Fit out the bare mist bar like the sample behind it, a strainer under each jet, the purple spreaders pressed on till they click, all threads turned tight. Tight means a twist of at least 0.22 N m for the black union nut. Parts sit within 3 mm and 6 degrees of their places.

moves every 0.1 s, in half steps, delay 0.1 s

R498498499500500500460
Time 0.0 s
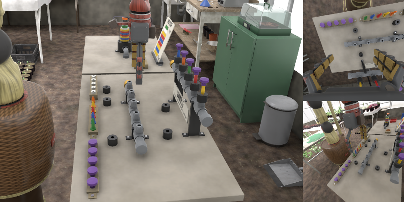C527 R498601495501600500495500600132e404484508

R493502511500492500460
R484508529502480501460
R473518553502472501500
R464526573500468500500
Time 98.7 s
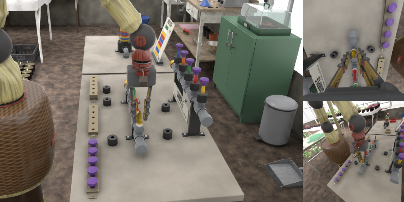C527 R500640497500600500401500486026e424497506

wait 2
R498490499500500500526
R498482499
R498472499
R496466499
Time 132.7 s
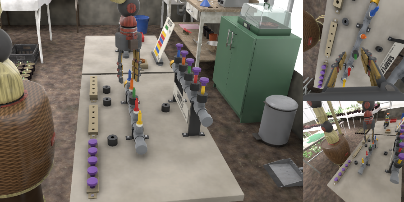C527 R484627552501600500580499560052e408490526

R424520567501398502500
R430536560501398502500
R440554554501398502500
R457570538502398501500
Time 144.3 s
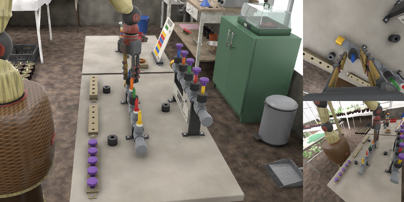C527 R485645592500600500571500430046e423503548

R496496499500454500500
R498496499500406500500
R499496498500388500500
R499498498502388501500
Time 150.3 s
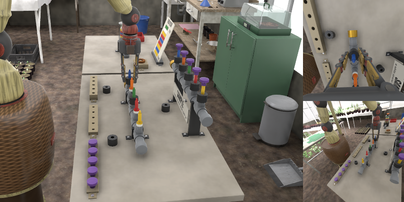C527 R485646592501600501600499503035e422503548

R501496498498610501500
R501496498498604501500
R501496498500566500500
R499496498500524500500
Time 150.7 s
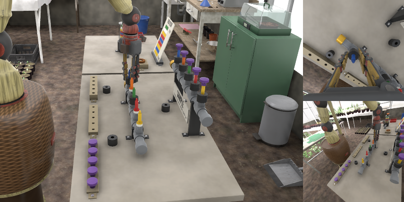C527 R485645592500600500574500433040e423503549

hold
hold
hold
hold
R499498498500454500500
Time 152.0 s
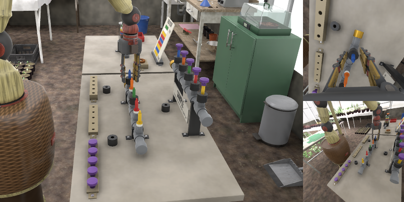C527 R485645592500600500583500556046e422503549

R498496499502388501500
R499496498500388500500
R499496498500388500500
R497496497502388501500
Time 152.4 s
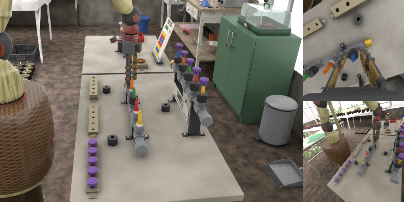C527 R485646592500600500514500599046e423503549

R499496498502388501500
R499496498502388501500
R498496499500388500500
R498496499501388498500
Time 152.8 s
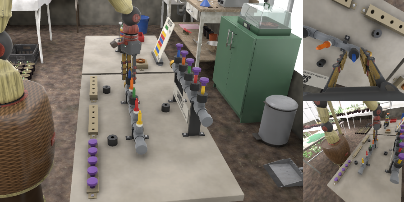C527 R485645592500600500436500577046e423503548

R497498497502388501500
R497498497502388501500
R499496498502388501500
R499496498500386500500
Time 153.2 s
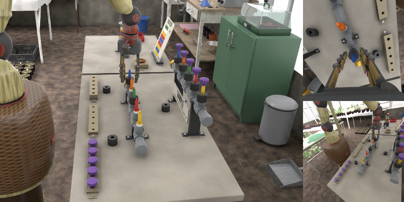C527 R485646592500600500400500505046e423503548

R499496498500386500500
R498496499502388501500
R498496499502388501500
R499496498502388499500
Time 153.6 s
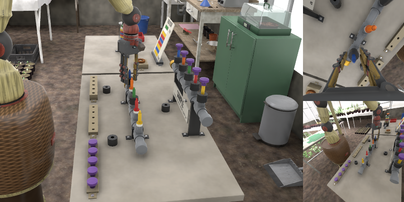C527 R485645592499600500430499429046e423503549

R497496497502390499482
R497496497500398500500
R499498498500412500500
R498498499500446500500
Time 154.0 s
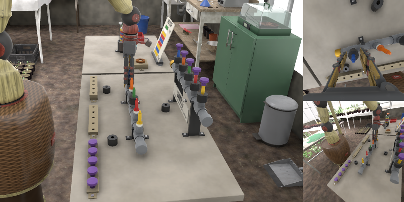C527 R485645592500600500503500400046e422503548

R499496498500480500500
hold
hold
hold
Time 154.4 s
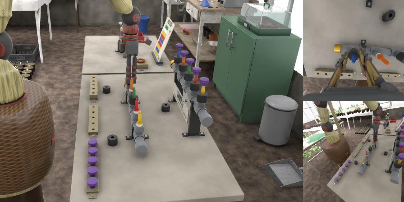C527 R485646592500600499527499404035e423503549

hold
R499496498500546500490
R499496498500592500500
R499496498500610500500
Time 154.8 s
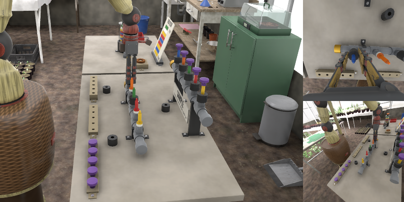C527 R485646592500600500515500401035e423503549

R499496498500610500500
R499496498498610499500
R498496499498610499500
R498496499498612499500
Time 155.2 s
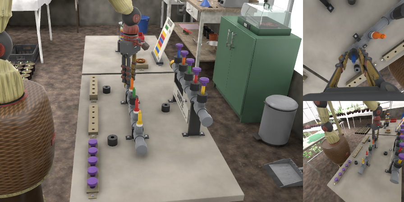C527 R485646592500600500438500422035e423503548

R498496499498612499500
R498496499498610499500
R498496499498610499500
R500496500500610500500
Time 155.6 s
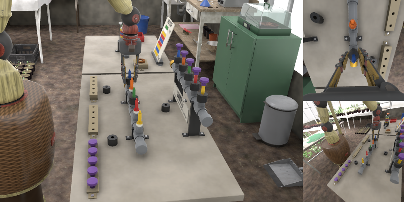C527 R485646592500600500400500492035e422503548

R500496500500610500500
R500496500500610500500
R500496500500612500500
R500496500498612499500
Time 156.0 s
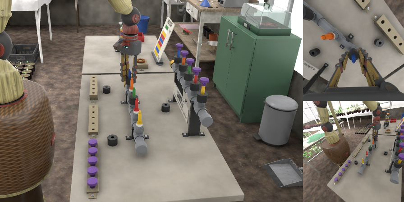C527 R485646592500600500426500568035e423503548

R500496500498610499500
R501496498498610499500
R502496499499610498500
R502496499498610499500
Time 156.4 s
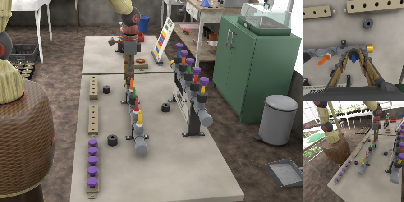C527 R485646592500600501500499600035e423503548

R502496499498610499500
R501496498496612499500
R501496498496612499500
R501496498498610499500
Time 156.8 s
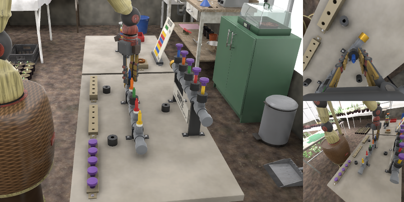C527 R485646592500600501573499568035e423503548

R501496496498610501500
R501496496498610501500
R501496496498610501511
R501494496498610501500
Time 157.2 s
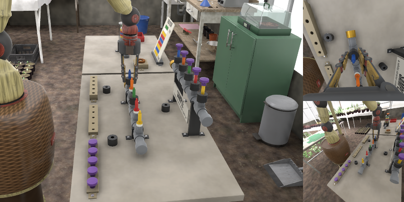C527 R485646592501600501600499493035e422503548

R499494496498604501500
R499494496499566502500
R499496498500524500500
hold
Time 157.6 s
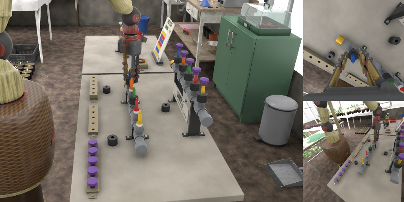C527 R485646592500600500573500431042e423503548

hold
hold
hold
hold
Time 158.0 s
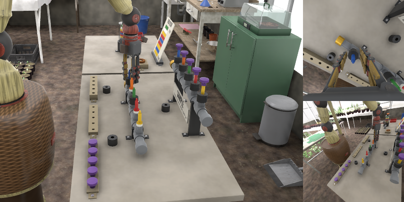C527 R485646592500600500572500430046e423503549

R499496498500454500500
R499496498500408500500
R499496498502388501500
R497496497502388501500
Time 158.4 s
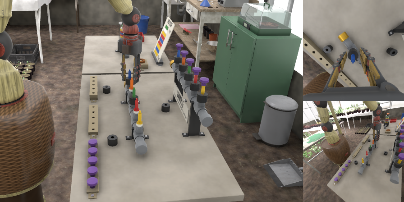C527 R485646592500600500594500467046e423503549

R497496497500388500500
R498496499500388500500
R498496499502388501500
R499498498502388501500
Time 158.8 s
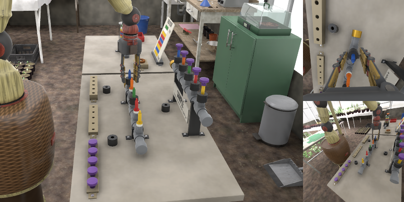C527 R485646592500600500588500548046e422503549

R499496496500388500500
R499496498500388500500
R498496499502388501500
R496498499502388501500
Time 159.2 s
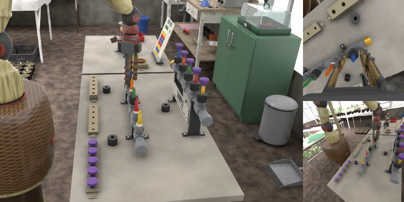C527 R485646592500600500524500597046e423503549

R497496497500388500500
R499496498500390500482
R499496498502408501500
R499498498502434501500
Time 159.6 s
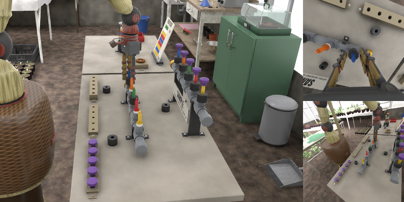C527 R485646592500600500446500584046e422503549

R499496498500464500500
hold
hold
hold
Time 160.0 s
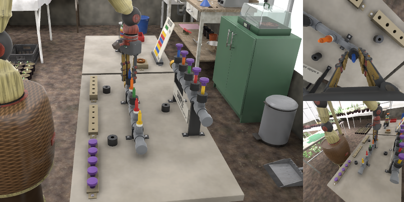C527 R485646592500600500428500570035e423504549

hold
hold
R499496498501546498490
R499496498501592498500
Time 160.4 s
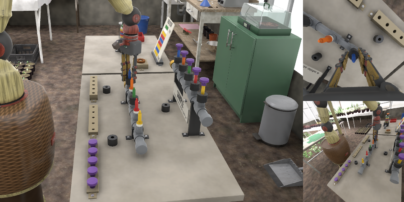C527 R485646592500600500431500572035e423504549

R499496498498610499500
R499496498498612499500
R499496498498612499500
R498496499498608499500
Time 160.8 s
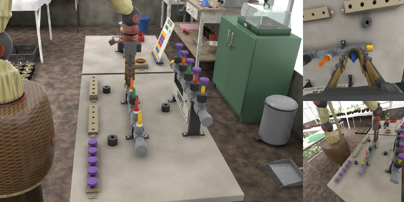C527 R485646592500600501505499600035e423503548

R498496499498590499500
R498496499498570499500
R498496499498556499500
R500496500498550499500
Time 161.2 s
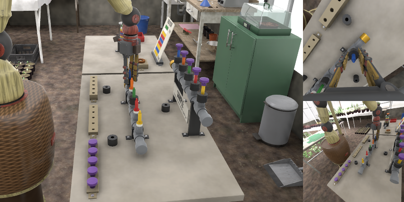C527 R485646592500600501562499578035e422503548

R500496500498548499500
R500496500498546501500
R500496500498546501500
R500496500498546501500
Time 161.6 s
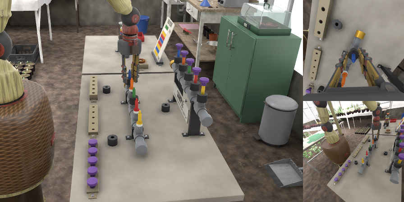C527 R485646592500600501586499552035e422503548

R500496500498546501500
R500498500500546500500
R500498500500546500500
R499496498500500500500
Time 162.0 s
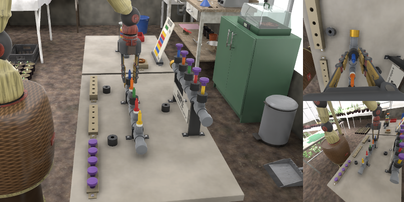C527 R485646592500600500598500520035e422503549

hold
hold
hold
hold
R499496498500500500500
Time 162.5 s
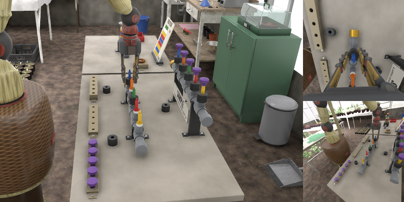C527 R485646592501600500597499523035e422503548

R499496498500516500500
R499496498500532500500
R499496498500526500500
hold
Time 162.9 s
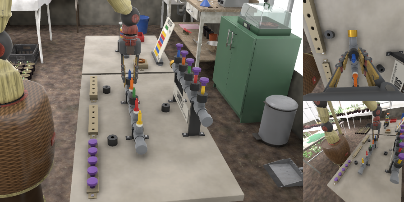C527 R485646592500600500599500511035e422503548

hold
R499496498500504500517
hold
hold
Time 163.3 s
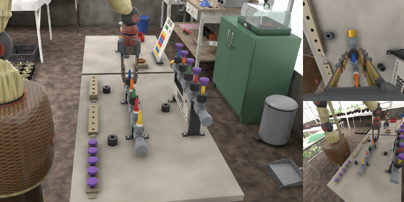C527 R485646592500600500600500509035e422503548

hold
hold
hold
hold
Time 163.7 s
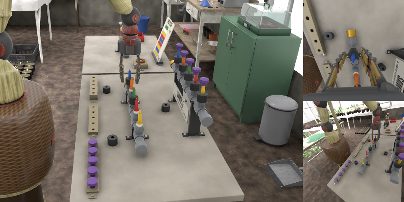C527 R485646592500600500600500508052e422503548

hold
R499486498
R499474498500498500500
R499458498500486500500
R496446499500474500500
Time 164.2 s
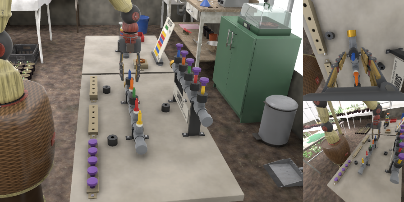C527 R485643592500600500600500509052e421502548

R498432499502458501500
R496430501502444501500
R479440507500440500500
R456462517499440502500
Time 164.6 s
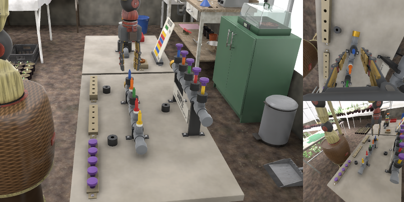C527 R484629592501600501591499542052e416497544

R434498528499440502500
R425530534500440500500
R422552535500438500500
R430562531500438500500
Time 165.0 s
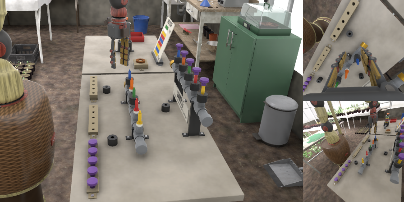C527 R470631599500600500563500578052e409495545

R442568522501440502500
R457568515501442502500
R473562509502442501500
R482554505502442501500
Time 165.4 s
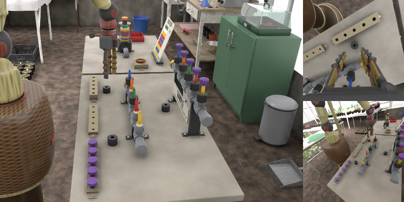C527 R459646604500600499523501597052e409499552

R489542501502452501500
R496532501502464501500
R497518497502478501500
R499506498
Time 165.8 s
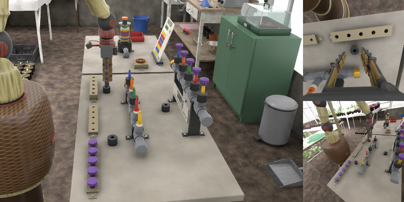C527 R458656605499600500490500599052e413504557

R499498498501498498500
hold
hold
hold
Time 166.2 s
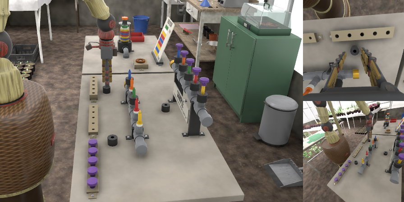C527 R458656605500600500488500599052e413504557

hold
R496504501
R491514504
R491522504
R495526503
R498524499
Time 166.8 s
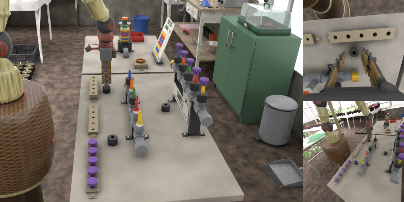C527 R457660606500600500488500599052e414506559

R497518497502500501476
R497510497
R497504497
hold
